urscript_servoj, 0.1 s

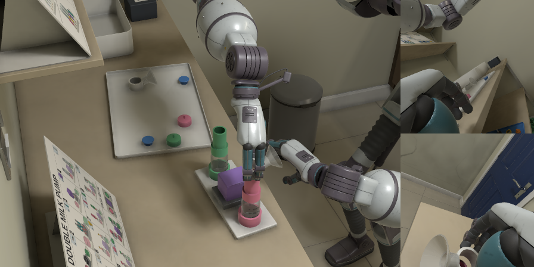R joints 120 23 -90 98 79 -55 23, 723 161 205, 1 2 -100, 55 83 2, 40, tips 21 28 153, 34 89 154, 8 88 154. L joints 34 25 -8 119 89 -73 -52, 554 59 41, 9 -57 -81, -14 80 -58, 62, tips 22 -16 153, 34 -99 155, 9 -99 155. Torso joints 439. Base. Camera 1371 1058 1213, -38 -67 -64, -87 50 -1
servoj([2.0883, 0.4066, -1.5744, 1.7128, 1.3739, -0.9538, 0.3957]) # right
rq_move(170) # right
set_thumb([0.021, 0.028, 0.153]) # right
set_index([0.034, 0.089, 0.154]) # right
set_middle([0.008, 0.088, 0.154]) # right
servoj([0.5896, 0.4448, -0.1475, 2.0692, 1.5486, -1.2799, -0.9054]) # left
rq_move(121) # left
set_thumb([0.022, -0.016, 0.153]) # left
set_index([0.034, -0.099, 0.155]) # left
set_middle([0.009, -0.099, 0.155]) # left
set_torso([0.439])
set_base([0.000, 0.000, 0.0000])

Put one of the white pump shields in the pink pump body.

servoj([2.0907, 0.4041, -1.5794, 1.7136, 1.3685, -0.9608, 0.3976]) # right
rq_move(201) # right
set_thumb([0.022, 0.051, 0.147]) # right
set_index([0.033, 0.076, 0.152]) # right
set_middle([0.008, 0.077, 0.151]) # right
set_middle([0.009, -0.100, 0.155]) # left
